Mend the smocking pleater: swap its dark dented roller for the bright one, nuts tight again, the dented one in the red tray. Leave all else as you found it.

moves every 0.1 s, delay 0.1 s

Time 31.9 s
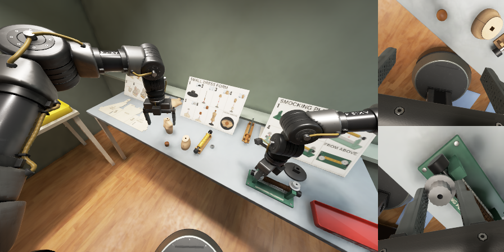C544 R577641317500600500589500546036e628542302 L464608367500600500600500497110e419524328

R500500499500553500500e500500500
R500500500500554500500
R500500500500554500500
R500500500500553499500
R500500500500553499500e498498502
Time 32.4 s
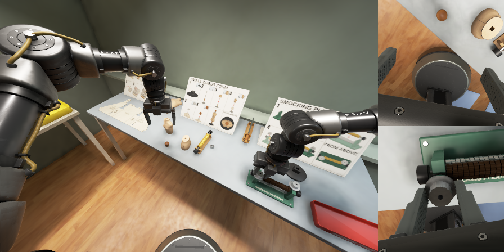C544 R577641317500600500582500443036e628543302 L464608367500600500600500497110e419524328

R499500500500553500500
R499500500500553500500
R500499499500550500500e500500500
R500500499500531500500
R500500500500512500500
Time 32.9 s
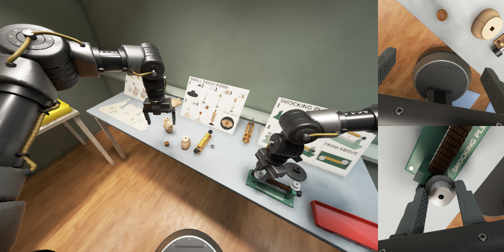C544 R577641317501600500514500401036e627543302 L464607367500600500600500497110e419524328

hold
R500500500500500500464
hold
hold
hold
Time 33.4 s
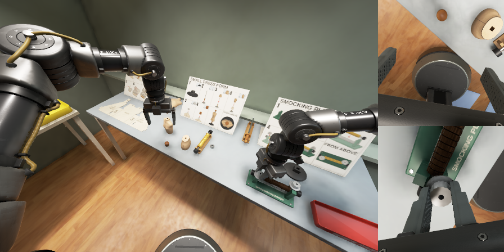C544 R577641317501600500510500400024e627543302 L464607367500600500600500497110e419524328

R500499500500496500500
R500499500500478500500
R500499500500458500500e500498500
R500498500500448500500
R500498500500446500500
